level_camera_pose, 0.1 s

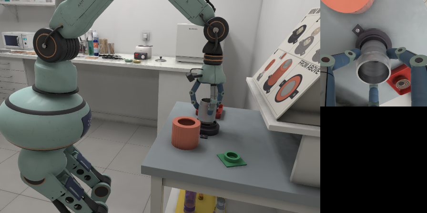R 171 271 713, 0 100 -1, -5 1 100, 52, tips 0 -34 146, 29 17 146, -30 18 146. Base. Camera 356, 1 36 93, 100 -3 0
R543568428500600499495501600052t500500500i500500500m500500500 B500500500

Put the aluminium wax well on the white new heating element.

R543568428500600499495501600037t500514495i483490493m518489493
